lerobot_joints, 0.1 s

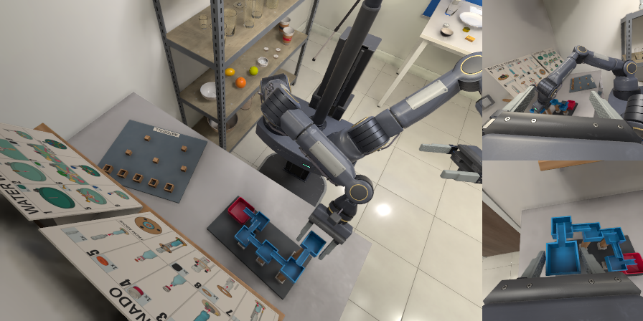R joints -36 66 35 64 93 -78 91, 539 204 252, 67 -9 -74, -13 -99 0, 68. L joints -19 -32 -59 102 42 102 58, 233 350 474, 44 -89 -7, -84 -39 -39, 110. Torso joints 511. Base. Camera 813 100 1021, -45 -26 -86, -56 83 4
{"right_j1.pos": -36.4, "right_j2.pos": 66.5, "right_j3.pos": 35.5, "right_j4.pos": 63.6, "right_j5.pos": 93.3, "right_j6.pos": -77.6, "right_j7.pos": 91.4, "right_grip.pos": 62, "left_j1.pos": -18.8, "left_j2.pos": -31.8, "left_j3.pos": -59.5, "left_j4.pos": 101.7, "left_j5.pos": 41.6, "left_j6.pos": 101.6, "left_j7.pos": 58.4, "left_grip.pos": 100, "t1.pos": 511.1, "forward.pos": 0.0, "left.pos": 0.0, "turn_left.pos": 0.0}

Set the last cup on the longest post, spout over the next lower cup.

{"right_j1.pos": -36.4, "right_j2.pos": 66.2, "right_j3.pos": 35.5, "right_j4.pos": 63.7, "right_j5.pos": 93.4, "right_j6.pos": -77.6, "right_j7.pos": 91.4, "right_grip.pos": 62, "left_j1.pos": -18.8, "left_j2.pos": -31.8, "left_j3.pos": -59.5, "left_j4.pos": 101.8, "left_j5.pos": 41.5, "left_j6.pos": 101.6, "left_j7.pos": 58.4, "left_grip.pos": 100, "t1.pos": 511.3, "forward.pos": 0.0, "left.pos": -0.1, "turn_left.pos": 0.0}
